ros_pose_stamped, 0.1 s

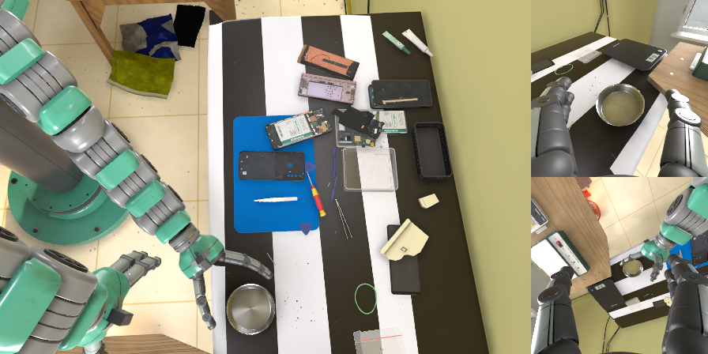R 669 -410 1028, 0 0 -100, 21 98 0, 126, tips 0 -75 146, 12 74 147, -12 74 147. L 813 -365 797, 73 -56 -39, -63 -77 -8, 126, tips 0 75 145, 12 -74 147, -12 -74 147. Camera 874 -383 1651, -5 31 -95, 99 16 0
right_pose: {position: {x: 0.6689, y: -0.4104, z: 1.0276}, orientation: {x: 0.105, y: 0.995, z: 0.000, w: 0.000}}
right_gripper: {position: 0.1261}
right_thumb: {thumb_x: 0.0000, thumb_y: -0.0749, thumb_z: 0.1456}
right_index: {index_x: 0.0115, index_y: 0.0736, index_z: 0.1467}
right_middle: {middle_x: -0.0115, middle_y: 0.0736, middle_z: 0.1467}
left_pose: {position: {x: 0.8133, y: -0.3655, z: 0.7974}, orientation: {x: 0.777, y: -0.303, z: 0.530, w: 0.153}}
left_gripper: {position: 0.1261}
left_thumb: {thumb_x: 0.0000, thumb_y: 0.0751, thumb_z: 0.1455}
left_index: {index_x: 0.0115, index_y: -0.0741, index_z: 0.1465}
left_middle: {middle_x: -0.0115, middle_y: -0.0741, middle_z: 0.1465}

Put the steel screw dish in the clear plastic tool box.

right_pose: {position: {x: 0.6691, y: -0.4102, z: 1.0276}, orientation: {x: 0.104, y: 0.995, z: 0.000, w: 0.000}}
left_pose: {position: {x: 0.8184, y: -0.3706, z: 0.7877}, orientation: {x: 0.768, y: -0.305, z: 0.542, w: 0.153}}
